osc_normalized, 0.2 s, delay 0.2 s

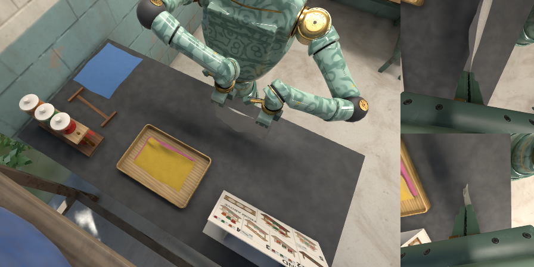R 364 57 205, 0 0 -100, -100 0 0, 2. L 366 237 207, 0 0 -100, -100 0 0, 2. Base. Camera 821 232 1035, -33 -21 -92, -49 87 -2

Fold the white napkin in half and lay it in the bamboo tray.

[0.000, 0.000, 0.000, 0.000, 0.000, 0.000, 1.00, 0.000, 0.000, 0.000, 0.000, 0.000, 0.000, 1.00, -0.001, -0.141, 0.001]
